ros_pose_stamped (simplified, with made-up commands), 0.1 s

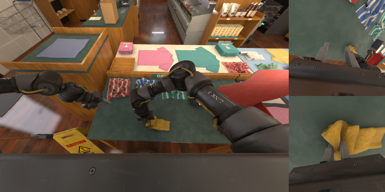R 384 -26 823, 1 -20 -98, 1 -98 20, 17. L 430 243 971, 17 -47 -87, 30 -81 50, 45. Base. Head 0 54. Camera 122 0 1502, 58 0 -81, 0 -100 0
right_pose: {position: {x: 0.3836, y: -0.0263, z: 0.8228}, orientation: {x: 0.995, y: 0.006, z: 0.002, w: 0.100}}
right_gripper: {position: 0.0171}
left_pose: {position: {x: 0.4304, y: 0.2425, z: 0.9710}, orientation: {x: 0.951, y: 0.169, z: 0.046, w: 0.254}}
left_gripper: {position: 0.0452}
base: {forward: 0.0000, left: 0.0000, turn_left: 0.000}
head: {pan: -0.001, tilt: 0.950}

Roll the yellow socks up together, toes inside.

right_pose: {position: {x: 0.3837, y: -0.0268, z: 0.8232}, orientation: {x: 0.996, y: 0.002, z: 0.002, w: 0.089}}
right_gripper: {position: 0.0157}
left_pose: {position: {x: 0.4307, y: 0.2426, z: 0.9709}, orientation: {x: 0.951, y: 0.169, z: 0.046, w: 0.254}}
head: {pan: -0.002, tilt: 0.949}
